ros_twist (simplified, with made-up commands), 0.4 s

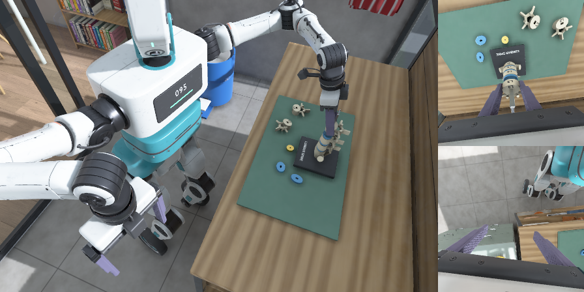R 347 -371 280, 0 0 -100, 0 100 0, 128. L 537 292 191, 30 8 -95, -25 97 0, 46. Base. Camera 600 -444 889, -35 50 -79, 80 60 2

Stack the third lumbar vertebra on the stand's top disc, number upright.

right_twist: {linear: {x: 0.000, y: 0.000, z: 0.000}, angular: {x: 0.00, y: 0.00, z: 0.00}}
right_gripper: {position: 0.128}
left_twist: {linear: {x: 0.000, y: 0.000, z: -0.034}, angular: {x: 0.00, y: 0.00, z: 0.00}}
left_gripper: {position: 0.067}
cmd_vel: {linear: {x: 0.000, y: 0.000}, angular: {z: 0.000}}
